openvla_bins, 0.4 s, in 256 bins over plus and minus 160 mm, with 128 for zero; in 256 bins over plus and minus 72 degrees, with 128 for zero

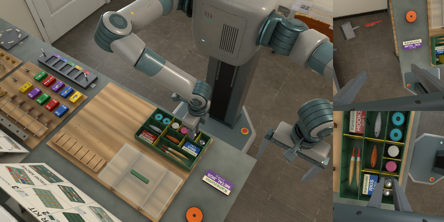R 110 90 1157, 1 57 82, 56 -68 46, 23. L 345 164 850, 1 57 82, -82 -46 34, 128. Base. Camera 1053, -1 -57 -82

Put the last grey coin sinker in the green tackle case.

129 137 140 128 128 128 36 128 128 128 128 128 128 255 128 128 128
